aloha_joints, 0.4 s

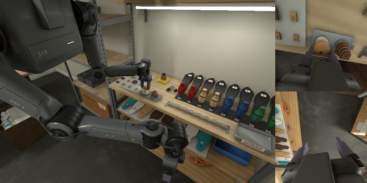R joints 31 -8 -14 56 1 -88 16, 584 -90 115, 0 0 -100, 0 -100 0, 94. L joints -6 1 30 98 54 -95 -9, 285 489 79, 0 0 -100, 96 -27 0, 52. Torso joints 614. Base. Camera 577 -374 699, -32 75 -59, 93 36 -4
[-0.112, 0.023, 0.522, 1.710, 0.939, -1.661, -0.159, 0.55, 0.540, -0.147, -0.241, 0.985, 0.010, -1.543, 0.272, 1.00, 0.614, 0.000, 0.000, 0.000]

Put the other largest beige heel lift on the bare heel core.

[-0.044, -0.049, 0.619, 1.622, 0.898, -1.548, -0.222, 0.45, 0.539, -0.148, -0.241, 0.985, 0.010, -1.543, 0.272, 1.00, 0.614, 0.000, 0.000, 0.000]
